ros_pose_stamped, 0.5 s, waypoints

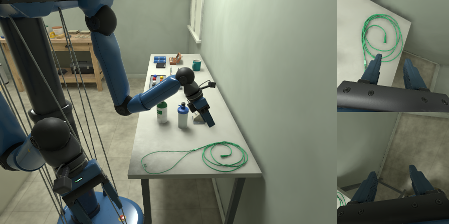R 530 -107 247, 53 11 -84, -23 -94 -27, 68. L 458 440 216, 42 26 -87, 79 -57 21, 47. Base. Camera 853 -213 715, -60 61 -52, 72 70 0
right_pose: {position: {x: 0.5300, y: -0.1070, z: 0.2469}, orientation: {x: -0.948, y: 0.148, z: -0.264, w: 0.101}}
right_gripper: {position: 0.0680}
left_pose: {position: {x: 0.4578, y: 0.4405, z: 0.2159}, orientation: {x: -0.849, y: -0.462, z: -0.257, w: 0.015}}
left_gripper: {position: 0.0473}
base: {forward: 0.0000, left: 0.0000, turn_left: 0.000}

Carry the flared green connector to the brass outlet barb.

right_pose: {position: {x: 0.5300, y: -0.1078, z: 0.2468}, orientation: {x: -0.948, y: 0.148, z: -0.264, w: 0.101}}
left_pose: {position: {x: 0.4577, y: 0.4396, z: 0.2163}, orientation: {x: -0.849, y: -0.462, z: -0.257, w: 0.016}}
base: {forward: -0.0007, left: 0.0469, turn_left: -0.112}
